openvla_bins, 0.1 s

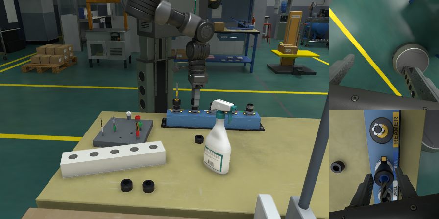R 127 -38 1074, 0 92 40, -10 -39 91, 42. L 648 -542 1422, 0 92 39, -79 24 -56, 110. Base. Camera 503, 0 -92 -39

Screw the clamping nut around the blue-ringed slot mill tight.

128 128 128 128 90 112 98 128 128 128 128 128 128 255 128 128 128
